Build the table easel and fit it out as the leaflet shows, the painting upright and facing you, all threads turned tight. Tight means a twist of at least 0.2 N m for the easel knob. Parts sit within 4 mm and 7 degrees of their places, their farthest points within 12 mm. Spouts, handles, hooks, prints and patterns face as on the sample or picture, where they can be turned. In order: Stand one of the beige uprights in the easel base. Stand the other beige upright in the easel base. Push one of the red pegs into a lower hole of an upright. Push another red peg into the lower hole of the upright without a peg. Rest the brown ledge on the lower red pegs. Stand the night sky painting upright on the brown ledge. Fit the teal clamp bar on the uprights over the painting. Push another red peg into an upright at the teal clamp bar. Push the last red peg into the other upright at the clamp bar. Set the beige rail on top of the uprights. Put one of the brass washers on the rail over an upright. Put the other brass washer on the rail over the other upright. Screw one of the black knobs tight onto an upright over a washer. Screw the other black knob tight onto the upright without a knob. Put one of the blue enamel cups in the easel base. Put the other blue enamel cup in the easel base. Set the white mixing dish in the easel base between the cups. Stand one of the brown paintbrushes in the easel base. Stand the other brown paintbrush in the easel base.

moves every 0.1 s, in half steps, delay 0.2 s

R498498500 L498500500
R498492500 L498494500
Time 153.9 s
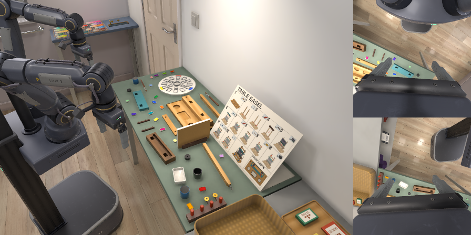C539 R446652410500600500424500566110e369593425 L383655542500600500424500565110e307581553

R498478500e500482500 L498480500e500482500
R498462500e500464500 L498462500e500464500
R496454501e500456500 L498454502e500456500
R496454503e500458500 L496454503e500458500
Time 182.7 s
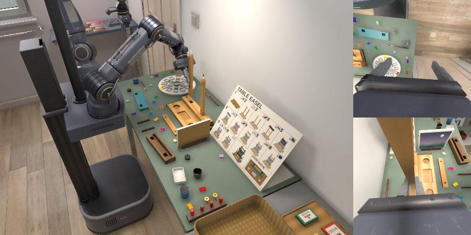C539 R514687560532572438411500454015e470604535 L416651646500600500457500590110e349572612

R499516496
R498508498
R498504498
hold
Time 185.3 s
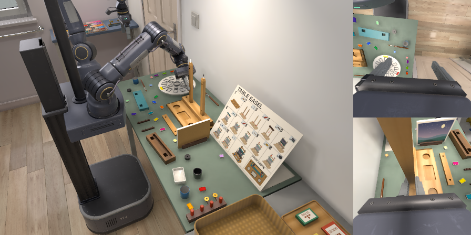C539 R514699560531570436410500457015e472612539 L416651646500600500457500590110e349572612

R499514496
R500514498
R500516498
R499516496
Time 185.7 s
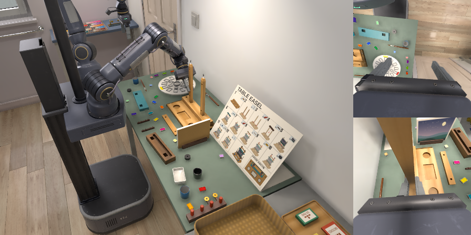C539 R514702560531570436410500457015e473613540 L416651646500600500457500590110e349572612

R499516496
R499514496
R499514496
R499514496
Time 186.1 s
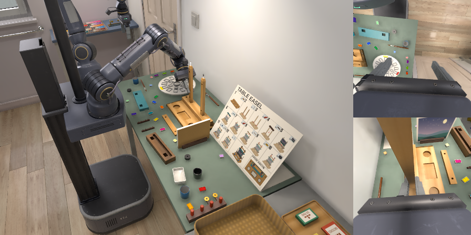C539 R514704560531570436410500457015e473614541 L416651646500600500457500590110e349572612

R499516496
R499518496
R499522496
R499528496
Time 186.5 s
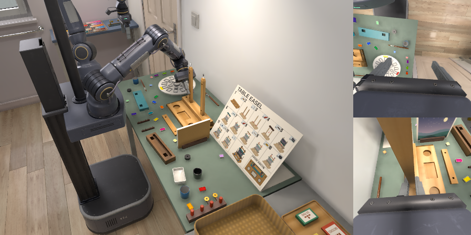C539 R514705560531570436410500457015e474615541 L416651646500600500457500590110e349572612

R499532496 L502498498
R502500498500500500500
hold
hold
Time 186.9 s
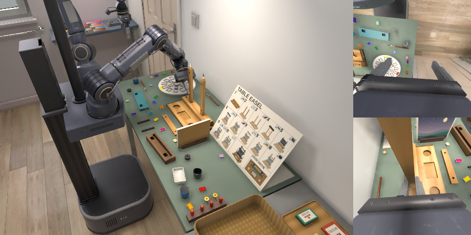C539 R514705560531570435410500457015e474616541 L416651646500600500457500590110e349572612

R499500496
hold
hold
R499500496502500500516
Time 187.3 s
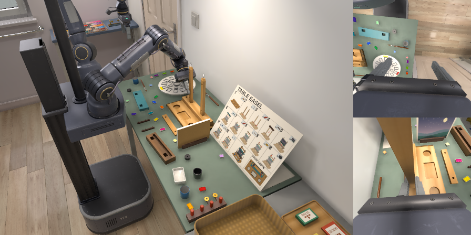C539 R514705561531570435410500457015e473616541 L416651646500600500457500590110e349572612

hold
R497500496
hold
hold
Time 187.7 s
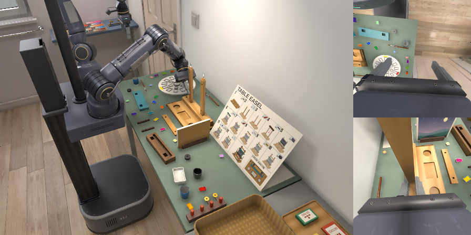C539 R514705560531570436410500457023e474615541 L416651646500600500457500590110e349572612

hold
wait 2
R495488509
R489474522500500500496
R481462534
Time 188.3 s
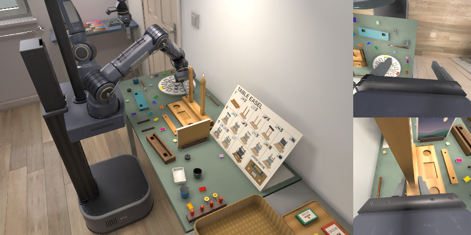C539 R514705560531570436410500457031e473615541 L416651646500600500457500590110e349572612

R476454537502498500500 L499500496500500500460
R468450528505492503500 L510502488498500498460
R458446513507484507500 L526504475493500497460
R438440490512472510500 L550508459491500495500
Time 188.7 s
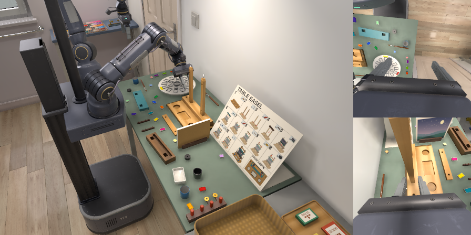C539 R510697568531571437410501456028e469611543 L417651646500600500457500590110e349572612

R420436471519462515500 L568514446487500492460
R415438453522454521500 L586518431482500491460
R425444440520450523500 L597518423480500489460
R449462423518448525500 L602520420478500489460
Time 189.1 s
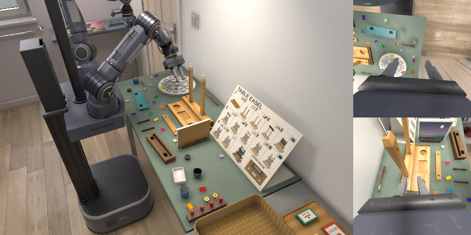C539 R496684565537580453423499436027e463590525 L429654637504600491457510590058e360571613

R472480405519446529500 L604520418478500489469
R498500393515448532500 L604520420478500489500
R517512382512448533500 L606518417478500488500
R529522382509450531500 L602518420478500488500
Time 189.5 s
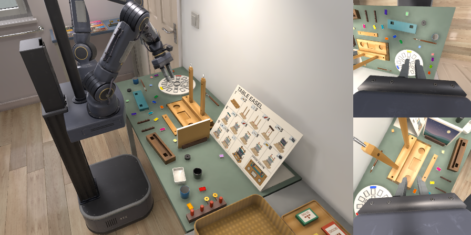C539 R487678548534592479454497411027e455578493 L451658621511596476458527587002e378571613

R535526381507452529500 L603518422478500488500
R540528376505452530500 L605520422478500488500
R540528378501452528500 L603518422478500489500
R538528376499450529500 L605518422478498488500
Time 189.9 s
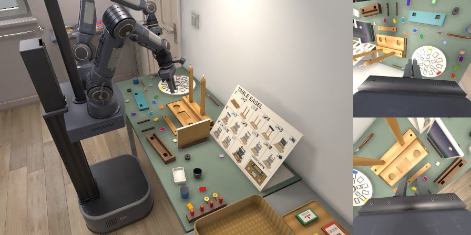C539 R493682526519598494485497401027e449577477 L470662606517591462461541582002e392574614

R538528374495450529500 L605518422478498488500
R538526374492452528500 L603518424478500488500e584548490
R537528372490450528500 L605518422478500488500e585556488
R538526374488452526500 L599516425480500489500
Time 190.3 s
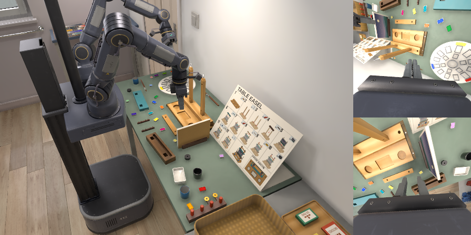C539 R503689496497600496524497403027e453583465 L496667588525581447465559573002e414584613

R539526372486450525500 L595514427478498489500
R539524372484450523500 L583512438480498489500
R539524372481452521500 L563508451484500490500
R543522369477452520500 L535504464491500493500
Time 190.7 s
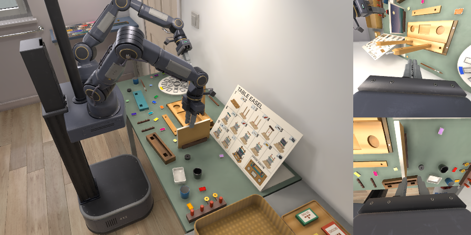C539 R512695469481597484557497418027e463593460 L517671572530570435469571563002e430597610

R543522371477452518500 L508502476495500497500
R546520373474452516500 L491500483
R547520370472452515500 L484498488498500498500
R549522370472450513500 L480498491
